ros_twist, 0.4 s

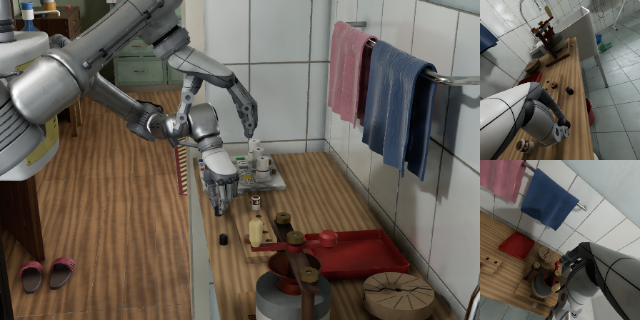R 536 -289 1168, 0 0 -100, 100 0 0, 104, tips 9 -10 133, 25 112 135, 7 113 135, -11 113 131. L 513 114 827, 0 0 -100, -59 81 0, 5, tips 16 -35 134, 18 -64 135, 7 -47 74, -11 -43 65. Base. Camera 625 -1321 1492, -4 94 -35, 100 4 0

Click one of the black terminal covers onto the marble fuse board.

right_twist: {linear: {x: 0.000, y: 0.000, z: 0.000}, angular: {x: 0.00, y: 0.00, z: 0.00}}
right_gripper: {position: 0.104}
right_thumb: {thumb_x: 0.000, thumb_y: 0.000, thumb_z: 0.000}
right_index: {index_x: 0.000, index_y: 0.000, index_z: 0.000}
right_middle: {middle_x: 0.000, middle_y: 0.000, middle_z: 0.000}
right_ring: {ring_x: 0.000, ring_y: 0.000, ring_z: 0.000}
left_twist: {linear: {x: 0.049, y: 0.109, z: 0.153}, angular: {x: 0.00, y: 0.00, z: 0.53}}
left_gripper: {position: 0.000}
left_thumb: {thumb_x: 0.001, thumb_y: 0.002, thumb_z: 0.001}
left_index: {index_x: 0.000, index_y: 0.000, index_z: 0.000}
left_middle: {middle_x: 0.000, middle_y: 0.000, middle_z: -0.012}
left_ring: {ring_x: 0.000, ring_y: -0.003, ring_z: -0.008}
cmd_vel: {linear: {x: 0.000, y: 0.000}, angular: {z: 0.000}}
